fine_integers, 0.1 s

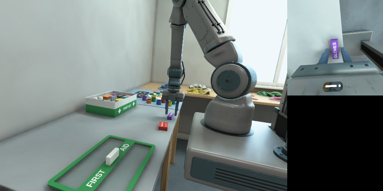R 293 -261 831, 0 0 -100, -100 1 0, 40. Base. Camera 155 599 1097, 33 -92 -20, -94 -35 6
29343,-26137,83118,-22041,22311,24,3990,0,0,0

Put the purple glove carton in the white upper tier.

29392,-26069,82316,-22088,22358,-16,3990,-1,0,1
